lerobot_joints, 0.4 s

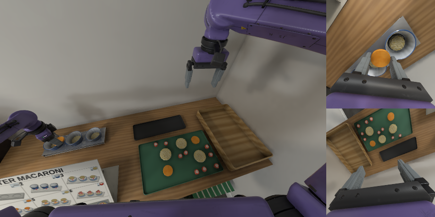R joints 152 30 51 92 -4 -111 79, 467 -160 1278, 0 0 -100, 0 100 0, 94. L joints 116 84 43 77 -57 -85 -27, 430 612 920, -1 -1 -100, 67 74 -1, 53. Torso joints 818. Base. Head -2 49. Camera 128 -3 1530, 65 -3 -76, -4 -100 0
{"right_j1.pos": 152.1, "right_j2.pos": 30.5, "right_j3.pos": 50.5, "right_j4.pos": 91.6, "right_j5.pos": -4.0, "right_j6.pos": -111.5, "right_j7.pos": 79.0, "right_grip.pos": 100, "left_j1.pos": 116.2, "left_j2.pos": 84.1, "left_j3.pos": 43.4, "left_j4.pos": 77.0, "left_j5.pos": -57.5, "left_j6.pos": -84.6, "left_j7.pos": -27.3, "left_grip.pos": 57, "t1.pos": 817.6, "forward.pos": 0.0, "left.pos": 0.0, "turn_left.pos": 0.0, "pan.pos": -2.2, "tilt.pos": 49.3}

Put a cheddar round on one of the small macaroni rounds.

{"right_j1.pos": 152.1, "right_j2.pos": 30.5, "right_j3.pos": 50.5, "right_j4.pos": 91.6, "right_j5.pos": -4.0, "right_j6.pos": -111.5, "right_j7.pos": 79.0, "right_grip.pos": 100, "left_j1.pos": 107.7, "left_j2.pos": 75.2, "left_j3.pos": 41.6, "left_j4.pos": 57.7, "left_j5.pos": -46.2, "left_j6.pos": -79.1, "left_j7.pos": -38.8, "left_grip.pos": 51, "t1.pos": 817.6, "forward.pos": 0.0, "left.pos": 0.0, "turn_left.pos": 0.0, "pan.pos": -2.2, "tilt.pos": 49.3}
